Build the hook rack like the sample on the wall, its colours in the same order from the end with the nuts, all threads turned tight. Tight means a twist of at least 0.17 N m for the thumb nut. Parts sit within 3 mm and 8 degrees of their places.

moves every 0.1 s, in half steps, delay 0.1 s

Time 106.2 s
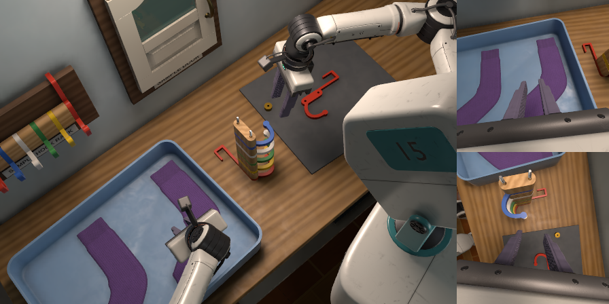C562 R513781435480598499476496597049e597723447 L448798361464582545578500563027e453725260

R561550561502564509500e581514493
R554558556502566509500
R546566550501566510500
R540574542501564510500
R533580535501562510500
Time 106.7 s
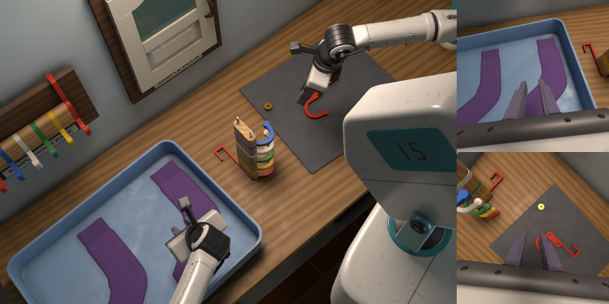C562 R528796451475596514538496593031e619727445 L448798361464582545578500563027e453725260

R527580527501560510500
R517564520501548507500
R511546512501532504500
R505524506501516502500
hold
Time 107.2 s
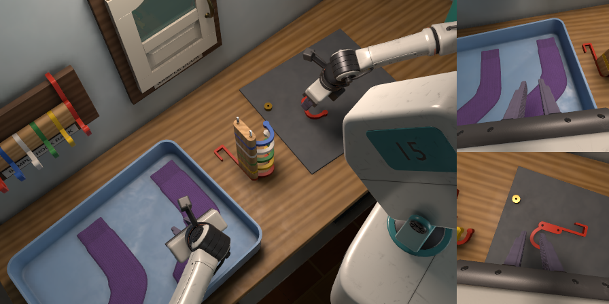C562 R534814457477594525573500568031e622732444 L448798361464582545578500563027e453725260

hold
R500498500500500500500
R500502500
R497522500
R497542500498500501500
R499554498
R499556498
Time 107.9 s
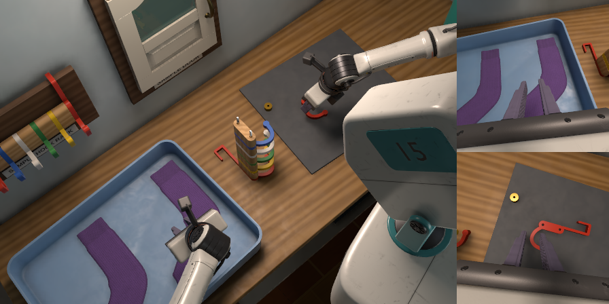C562 R534819457477594525574500567031e621734444 L448798361464582545578500563027e453725260

R500544500
R500530500
R500514500
R502504499
hold
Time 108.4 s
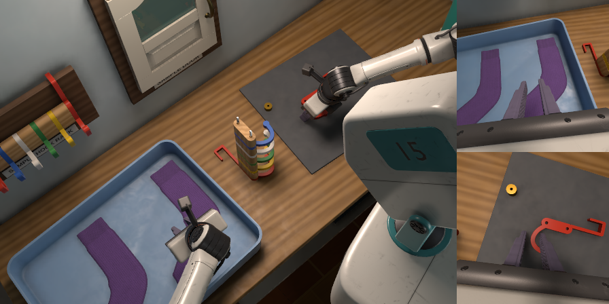C562 R533829457477594525574500567031e619738444 L448798361464582545578500563027e453725260

R500500500500500500470
hold
hold
hold
hold
hold
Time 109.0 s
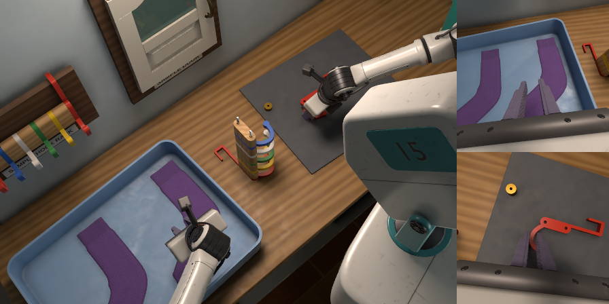C562 R534829457477594525574500567015e619738444 L448798361464582545578500563027e453725260

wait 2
R500476500e503488500
R499448498500498500500e508476501
R492426491500486500500
R483416480500472500500
R472420468502458499500
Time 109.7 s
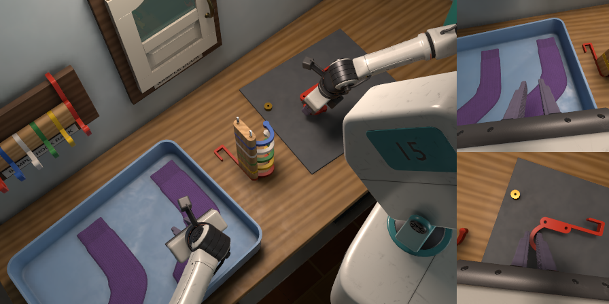C562 R533819456475594524571501571015e621734444 L448798361464582544578500563027e453725260

R467428460502448499500
R462432454500440500500
R460430455498438501500
R462430454500438500500
R464430452500438500500
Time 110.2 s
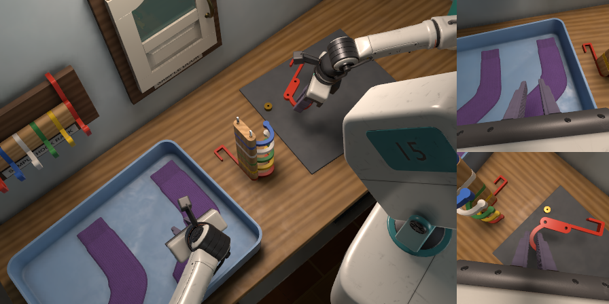C562 R524798445467594509528501596015e621729444 L448798361464582545578500563027e453725260

R464430452500436500500
R464430452500436500500e456478507
R464430452500438500500e450472507
R466430452501438502500e443476505
R468432454501440502500
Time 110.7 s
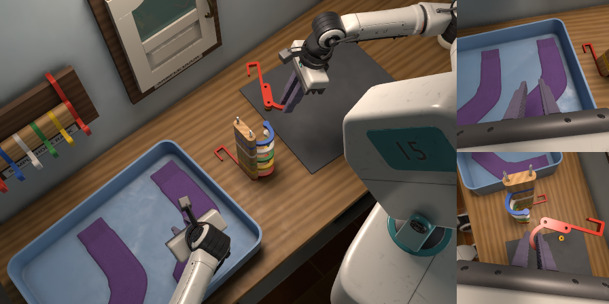C562 R514779431468594488468501595015e610724446 L448798361464582544578500563027e453725260

R472436458500444500500
R478450469500456500500
R484466479500470503500
R492484488500486503500
R497496497500496500500
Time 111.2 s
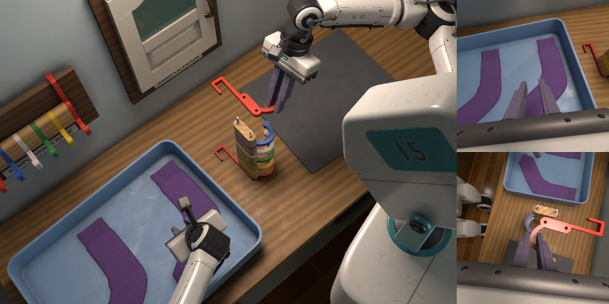C562 R507764421476594475429501571015e595719446 L448798361464582544578500563027e453725260

hold
hold
hold
hold
R492500478501500502500
R482502455
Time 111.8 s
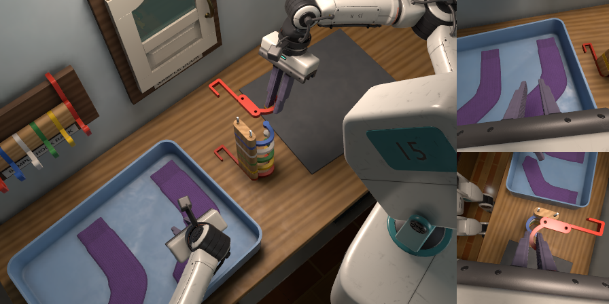C562 R506763420477594475428501569015e594719446 L448798361464582544578500563027e453725260

R482506455
R487510467
R495514483
R500514494
R500514500
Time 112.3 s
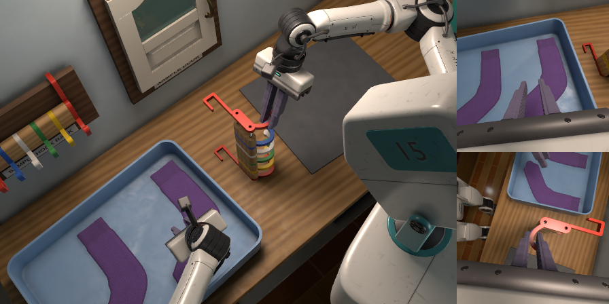C562 R503766411477594475428500569015e590719446 L448798361464582544578500563027e453725260

R498512501
R500508500
R500502500
hold
hold
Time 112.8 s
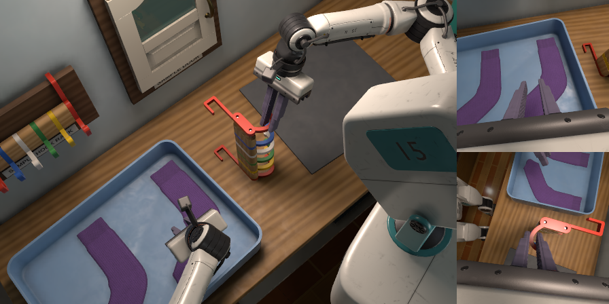C562 R503769411477594475428500569015e590721446 L448798361464582545578500563027e453725260

R500510500
R500522500
R500524500
R500518500500500500516
R500510500
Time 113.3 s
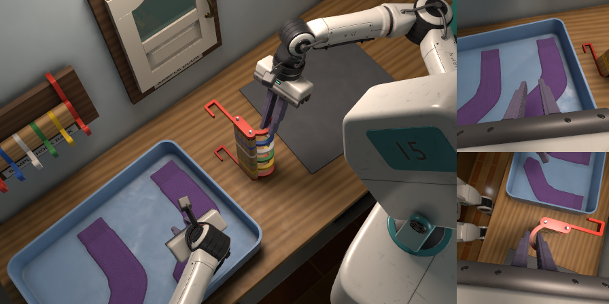C562 R503773411477594475428501569015e591722446 L448798361464582544578500563027e453725260

hold
hold
hold
hold
R500476503 L509496516504512499540
R502456509502500499510e502476499 L519494534509526498540
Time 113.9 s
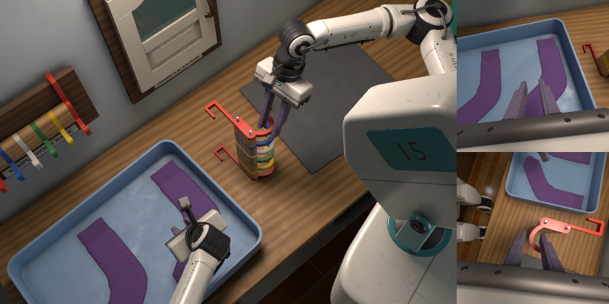C562 R503773411477594475428500569031e591723446 L448798361464582545578500563027e453725260

R507462523504496499500 L529490549513540499540
R511480543506494498500 L540488561517552498540
R515506572506490495500 L546488568519558497540
R519528592510486494500 L546486568517560498528
R518544593512486492500 L544486562517554498500
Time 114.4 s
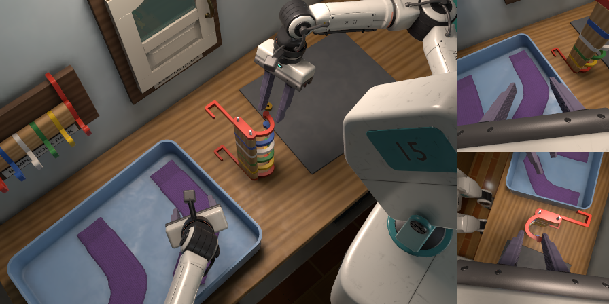C562 R505767421479595477425499566041e592719446 L457796375488575564596493527088e453726260

R514546583512486492500 L536486553516548500500
R510550579512486492500 L535488549514546498500
R505562575513486494500 L538486552514548498500e499558533
R504572574513484494500 L540488552516550500500e504580541
R497584572515484492500 L545488554517554498500e509574559
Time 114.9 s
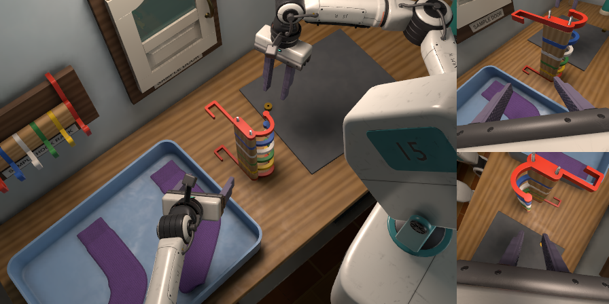C562 R509781445489598486416499554041e591724446 L468792390522566572597491479096e453731269

R491596566515482492500 L547486557520558498500
R485604556515482492500e457530490 L547486557520558498500
R483602547515484492500 L543484552519554497500
R484582533512488495500 L533488540514544498500
R487556522507492496500 L521494527511530501500
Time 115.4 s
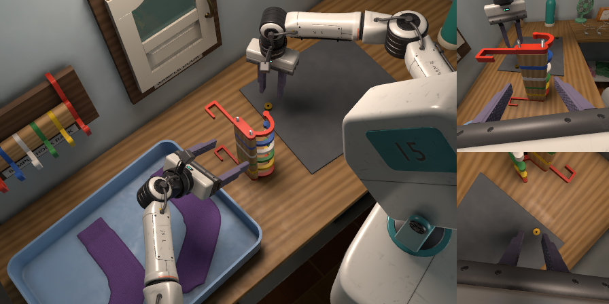C562 R506807462498600497408500540041e580732444 L480788406560553560572496431096e458747292

R494528511504496499500 L511496512507514502500
L503500503
hold
hold
hold
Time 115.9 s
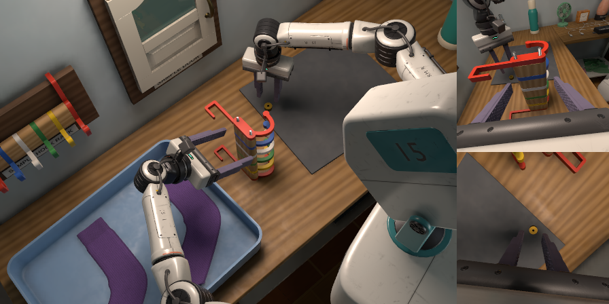C562 R505815464500600500407500536041e576735442 L484787409568550554562500421096e462748302

hold
R500500500
L497500500
hold
L498498501
hold
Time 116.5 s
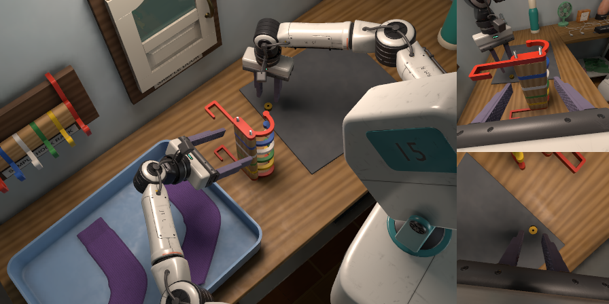C562 R505815464500600500407500536041e576735442 L483787409568550554562500422096e462748302

hold
R498522501 L515510511
R498544501 L528520520499502498500
R500558500 L533522522
R501556502500498500500 L524518519
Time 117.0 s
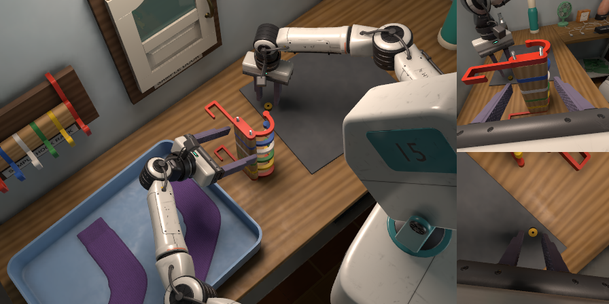C562 R505821465500600500407500536041e575737441 L487790412569550553561499421096e463749305

R500544500 L515510511
R497530500
R500514500
hold
hold
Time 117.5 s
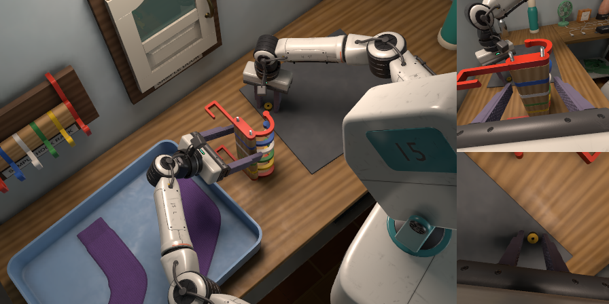C562 R505830465500600500406500535041e573742440 L490792414569550553561499421096e465750307

R500500500500500500460 L500500500500500500460
L500500500500500500460
L500500500500500500460
hold
L500500500500500500460
L499502498500500500490
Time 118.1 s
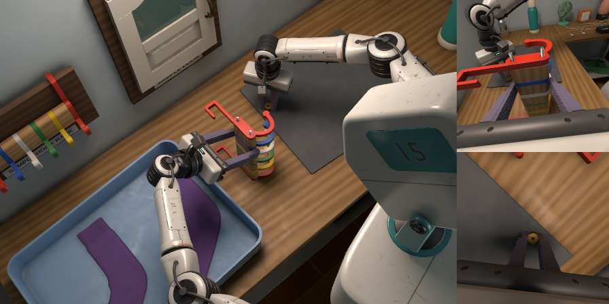C562 R505830465500600500406500535022e573742440 L490791414569550553561500421073e465750307

L500502500500500500490
L500502500498500501490
hold
hold
L500502500500500500500
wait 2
R497474500
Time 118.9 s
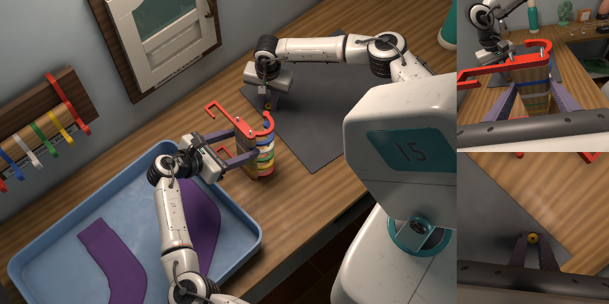C562 R505830465500600500406500535022e573742440 L490791414569550553561500421073e465750307

R496444498500494500500
R489424488500478500500
R480416477500462500500
R474414470500448500500
R470416465499438498500
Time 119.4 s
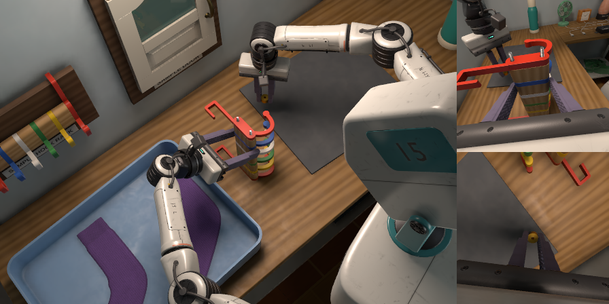C562 R501812461499600500401499515022e574735441 L490791414569550553561500421073e465750307

R467418462499434498500
R466416461500434500500
R469416461500434500500
R467418460499432498500
R466424455499432498500
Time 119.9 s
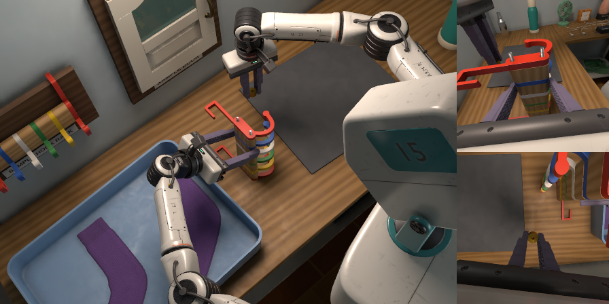C562 R493789451500600500412500453022e568725439 L490791414569550553561500421073e465750307

R469428450500432500500
R471434446501434502500
R472440437500434500500
R473450430499434498500
R476458430500440500500
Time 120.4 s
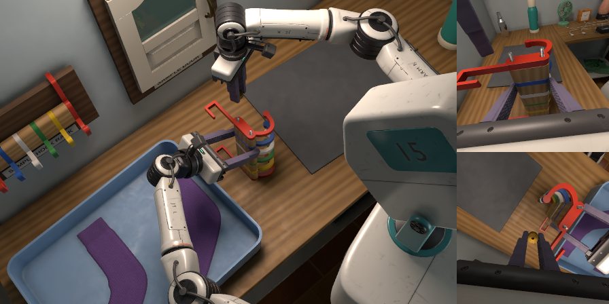C562 R484770435500600500458500409022e559716434 L490791414569550553561500421073e465750307

R483472441500452500500e481478482
R489484457500466500500
R494494478498484501500
R498498494
hold
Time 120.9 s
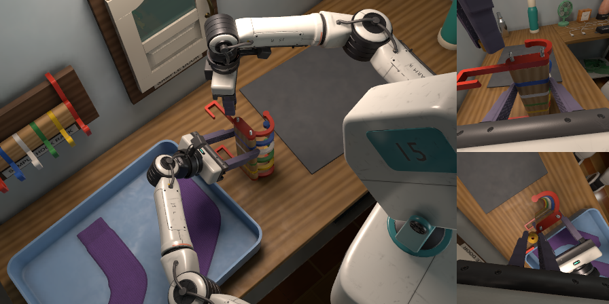C562 R481765423500600500490500401022e555712429 L490791414569550553561500421073e465750307

R500500500
R502500496
R511500485
R519502476500500497500
R518508479
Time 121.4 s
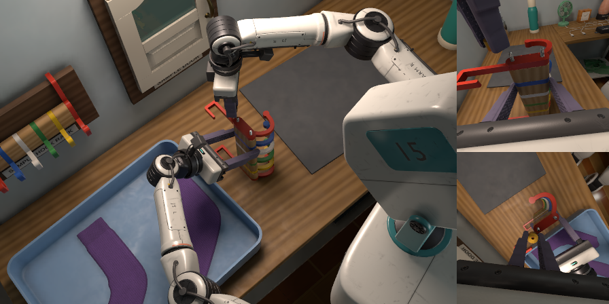C562 R483765421500600500490500401022e556712430 L490791414569550553561500421073e465750307

R512512487
R505514493
R502514499
R498514501
R498510501
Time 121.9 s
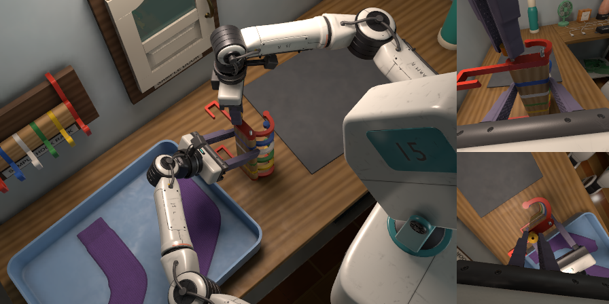C562 R485768418501600500490500401022e557713432 L490791414569550553561500421073e465750307

R500506500
R500502500
hold
hold
R500506500
R500510500500506500500
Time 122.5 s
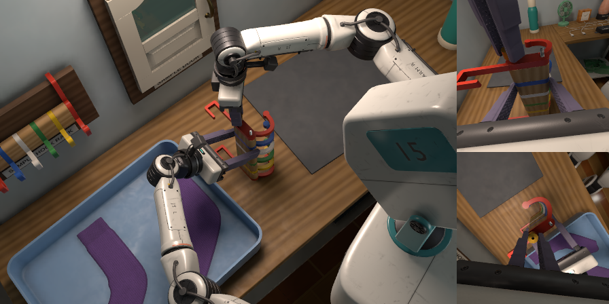C562 R485770418501600500490500401022e557714432 L490791414569550553561500421073e465750307

R498508501500544500500
R500502500500586500500
R500502500500604500500
R500502500500606500500
R500502500500606500500
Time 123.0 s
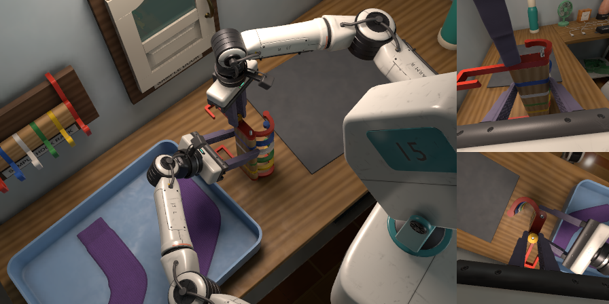C562 R485771418501600500432500426022e557714432 L490791414569550553561500421073e465750307

R500502500502606499500
R500502500502606499500
R500502500502606499500
R500502500502606499500e502490499
R500502500502606499500
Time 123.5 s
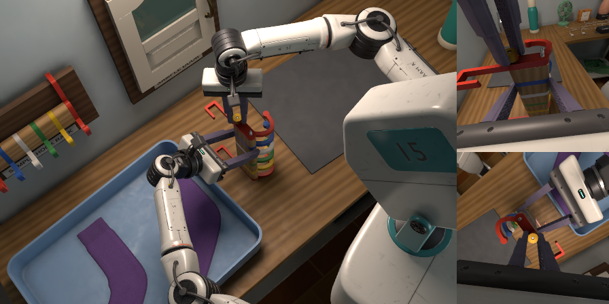C562 R485771418500600500404500528022e558713432 L490791414569550553561500421073e465750307

R500502500502606499500 L500502500
R500502500500606500500
R498502501500606500500
R498502501502606499500
R498502501502608499500
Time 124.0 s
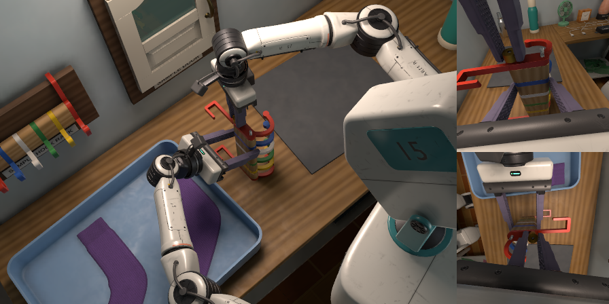C562 R485771418500600500464500593022e558712432 L490791414569550553561500421073e465750307

R498502501502608499500
R498502501502606499500e502486496
R498502501502606499500
R498502501502606499500
R498500501502606499500
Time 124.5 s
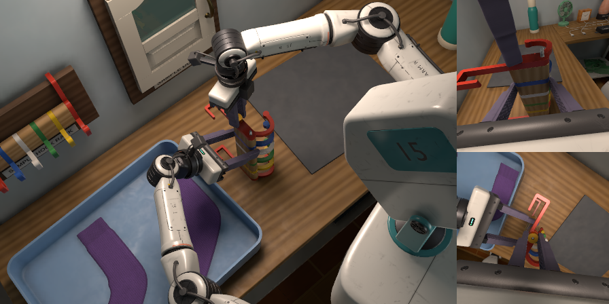C562 R485771418501600500560500580022e558709431 L490791414569550553561500421073e465750307

R498500501502606499500
R498500501502606499500
R500500503502606499500
R500500503502606499500
R500500503502606499500
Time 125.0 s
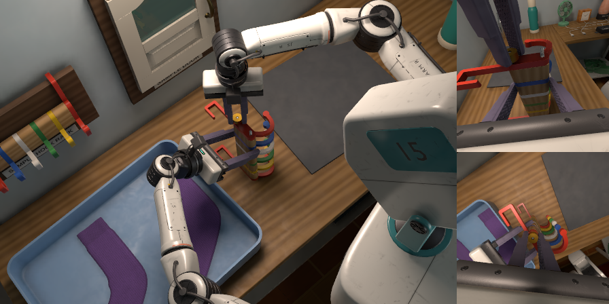C562 R485771418500600499598500481022e559707431 L490791414569550553561500421073e465750307

R498500501502608499500
R498500501502608499500e499482493
R498500501502598499513
R501500502502560499500
R501500502502522499500
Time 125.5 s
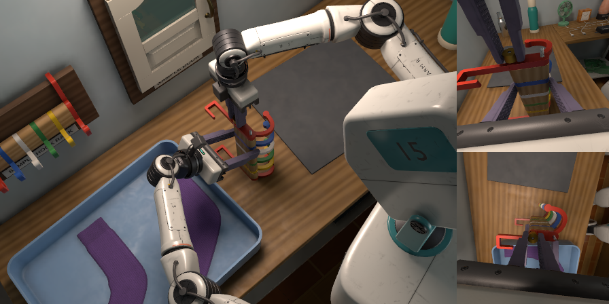C562 R485771418500600500551500414022e559704430 L490791414569550553561500421073e465750307

hold
hold
hold
hold
hold
hold
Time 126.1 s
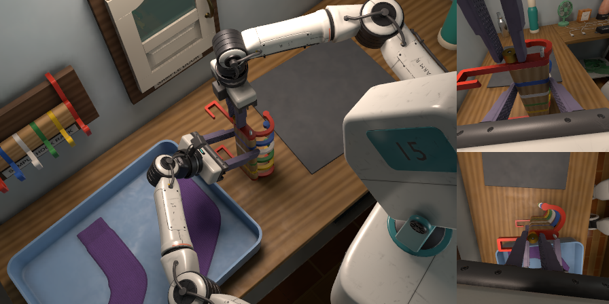C562 R485771418500600500547500412035e559703430 L490791414569550553561500421073e465750307

hold
hold
hold
R499500498499452498500
R499500498499406498500
R500502500498392501500
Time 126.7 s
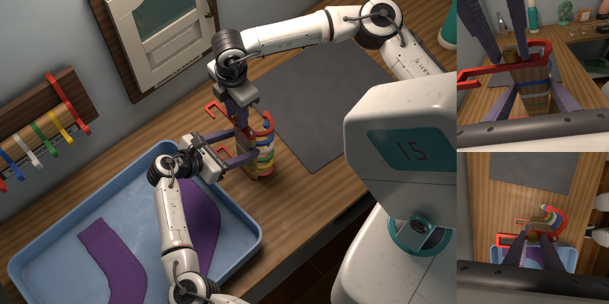C562 R485771418501600500568499426035e558704430 L490791414569550553561500421073e465750307

R500502500498390501500
R498500501500388500500
R498500501500388500500
R500500500500390500500
R501500502500390500500
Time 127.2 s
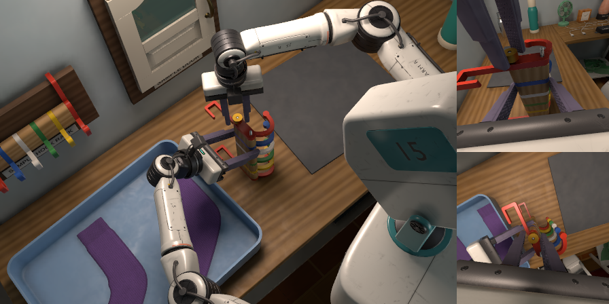C562 R485771418501600500595499533035e558708431 L490791414569550553561500421073e465750307

R500500500498390501500
R500500500497390500500
R500500500500390500500
R499500498500390500500e499498498
R500500500500388500500
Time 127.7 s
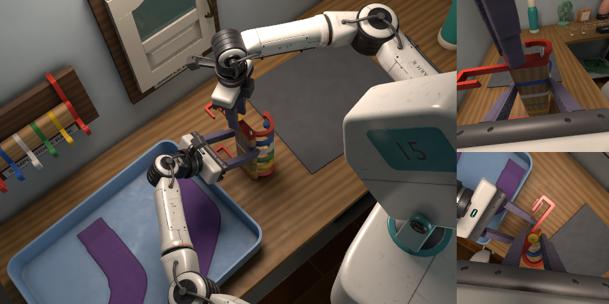C562 R485771418500600500529500596035e558710432 L490791414569550553561500421073e465750307

R498500501498388501500
R500500500500390500500
R501500502500390500500
R500500500499390498500
R498500501499390498500
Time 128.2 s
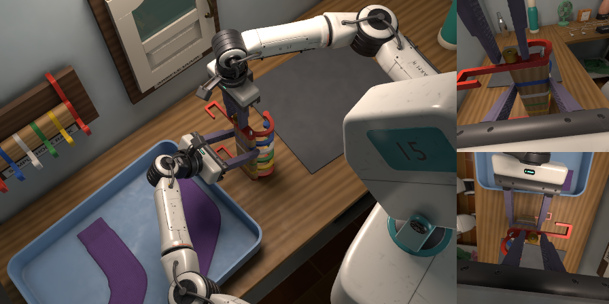C562 R485771418500600500430500572035e558711432 L490791414569550553561500421073e465750307

R499500498500390500500
R500500500498390501500
R501500502499388498500
R500500500500388500500
R499500498498390501500
